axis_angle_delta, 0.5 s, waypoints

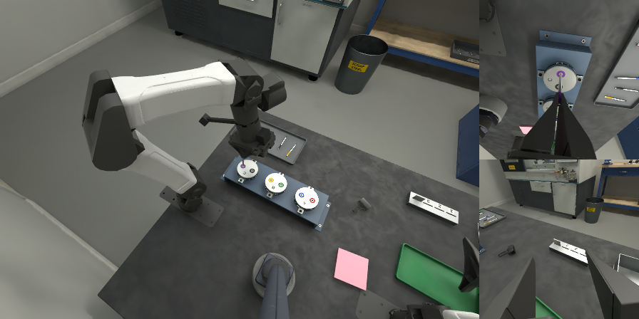R 283 -368 128, 80 53 -27, 58 -80 14, 75. L 220 211 117, -3 -25 -97, 100 -8 -1, 4. Camera -99 36 633, 48 28 -83, 51 -86 0

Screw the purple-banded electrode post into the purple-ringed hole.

right rotation: -0.37 0.14 -0.92 0.1
left position: 0.0 0.0 0.0; rotation: -0.01 0.01 -1.00 45.1; gripper: 0.1
